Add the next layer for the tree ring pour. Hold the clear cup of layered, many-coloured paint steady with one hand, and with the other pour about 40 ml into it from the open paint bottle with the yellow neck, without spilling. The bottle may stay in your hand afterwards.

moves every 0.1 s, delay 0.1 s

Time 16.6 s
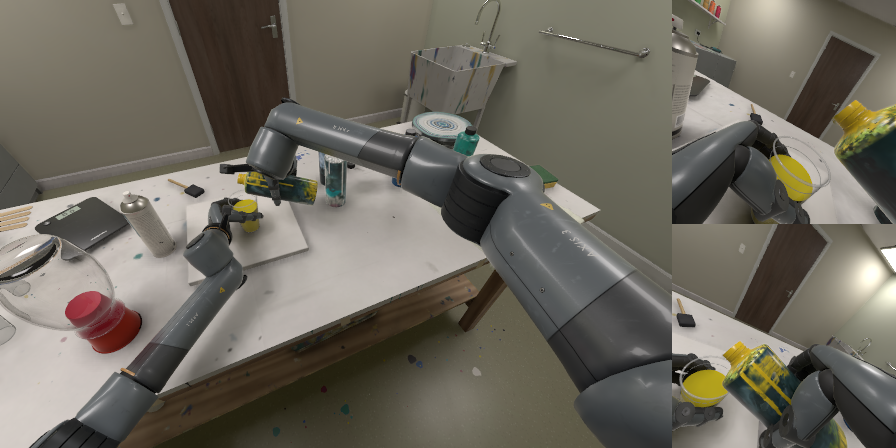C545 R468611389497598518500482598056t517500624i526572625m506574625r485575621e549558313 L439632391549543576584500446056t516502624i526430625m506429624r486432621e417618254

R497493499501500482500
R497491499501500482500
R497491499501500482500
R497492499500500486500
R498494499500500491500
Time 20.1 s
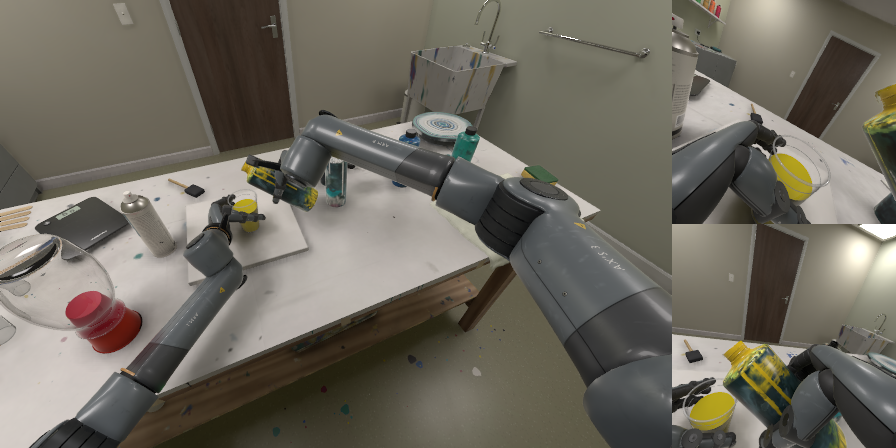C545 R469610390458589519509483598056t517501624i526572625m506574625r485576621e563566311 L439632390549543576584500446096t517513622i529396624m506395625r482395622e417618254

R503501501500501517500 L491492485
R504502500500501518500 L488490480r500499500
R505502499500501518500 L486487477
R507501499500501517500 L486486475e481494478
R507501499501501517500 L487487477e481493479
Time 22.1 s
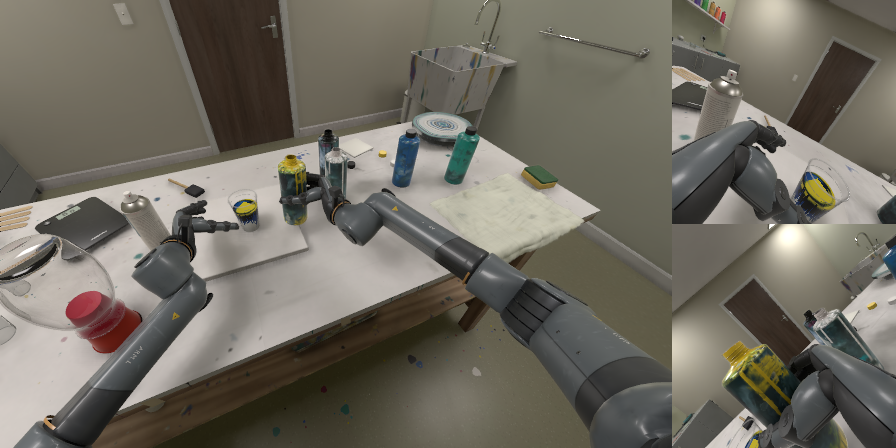C545 R475614389404517524524500597056t518500624i526572625m506574625r485575621e578598293 L428621373549543576584500446096t517513622i529396624m506393624r482393621e403615237

hold
Rt500517501r500497500
hold
hold
hold
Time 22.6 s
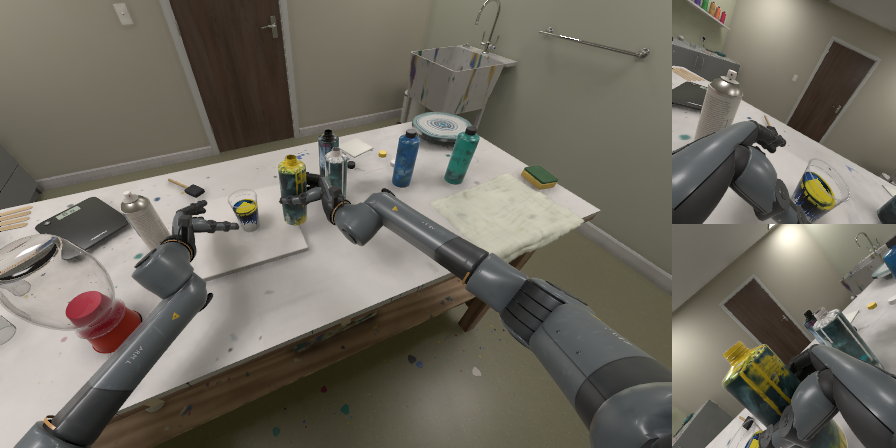C545 R475614389404517524524500597056t517500624i526572625m506574625r485575621e578598293 L428621373549543576584500446096t517513622i529396624m506393624r482393621e403615237

hold
hold
hold
hold
hold
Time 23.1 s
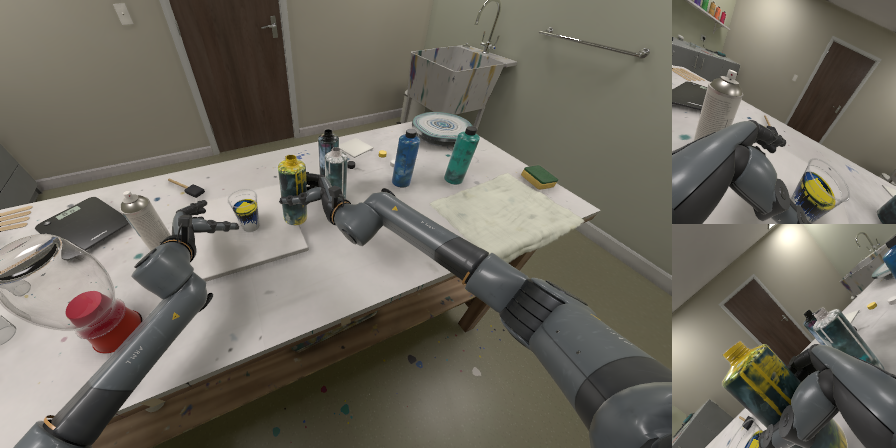C545 R475614389404517524524500597056t517500624i526572625m506574625r485575621e578598293 L428621373549543576584500446096t517513622i529396624m506393624r482393621e403615237

hold
hold
hold
hold
hold
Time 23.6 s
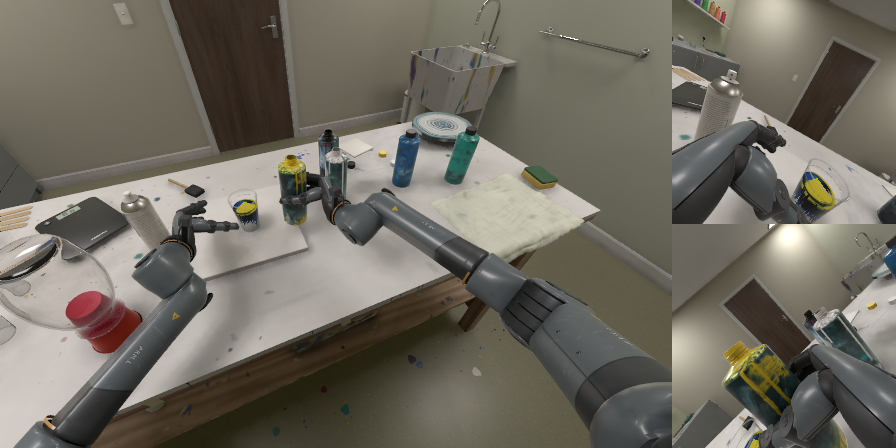C545 R475614389404517524524500597056t517500624i526572625m506574625r485575621e578598293 L428621373549543576584500446096t517513622i529396624m506393624r482393621e403615237

hold
hold
hold
hold
hold
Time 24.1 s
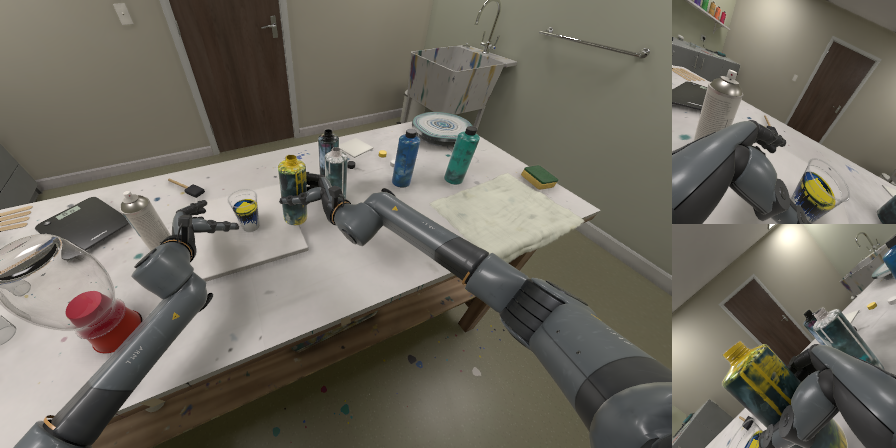C545 R475614389404517524524500597056t517500624i526572625m506574625r485575621e578598293 L428621373549543576584500446096t517513622i529396624m506393624r482393621e403615237

hold
hold
hold
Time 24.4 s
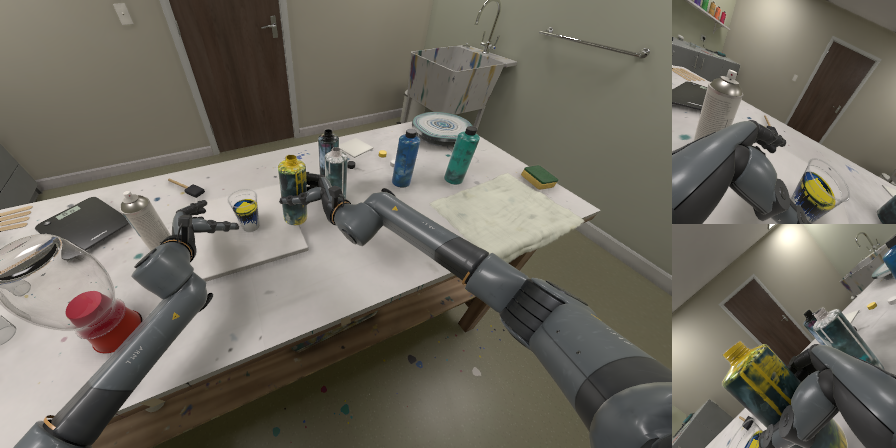C545 R475614389404517524524500597056t517500624i526572625m506574625r485575621e578598293 L428621373549543576584500446096t517513622i529396624m506393624r482393621e403615237

hold
hold
hold
hold
hold
hold
hold
hold
hold
hold
hold
Ri500489498r500496499
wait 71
Rt500516501i500489498r499497500
hold
hold
hold
hold
hold
hold
hold
hold
hold
hold
hold
hold
hold
hold
hold
hold
hold
hold
hold
hold
hold
hold
hold
Rt501516501i500489498m500493498r499496499
hold
hold
hold
hold
hold
hold
hold
hold
hold
hold
hold
hold
hold
hold
hold
hold
Ri500490497r499497500
hold
hold
Ri500490498r499496499
hold
hold
Ri500489498r499497500
hold
hold
Ri500489498r499496499
done
